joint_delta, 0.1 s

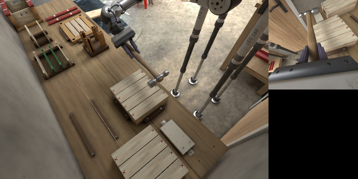R joints 87 84 -91 99 -40 83 -74, 639 -132 164, -6 84 -55, 98 -5 -18, 30. Torso joints 653. Base. Camera 932 329 686, -27 -47 -84, -81 59 -7

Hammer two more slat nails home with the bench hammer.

R527489486495551524549470 B500500500
